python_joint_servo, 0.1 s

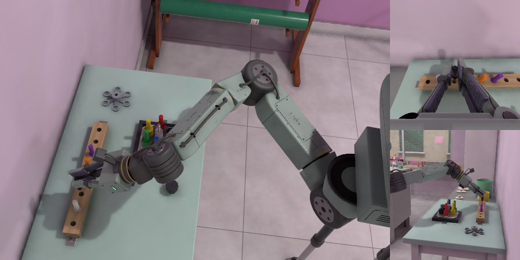R joints 50 103 -77 113 57 -73 -111, 854 77 102, 82 4 -57, 4 -100 0, 11. Torso joints 544. Base. Camera 558 535 1054, 4 -57 -82, -98 -17 7
arm.servo_j([0.867, 1.797, -1.341, 1.980, 0.988, -1.270, -1.941])
arm.gripper.move(0.011)
torso.move(0.544)
base.move(0.000, 0.000, 0.000)

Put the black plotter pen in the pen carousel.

arm.servo_j([0.896, 1.853, -1.246, 1.960, 1.086, -1.323, -1.982])
arm.gripper.move(0.008)
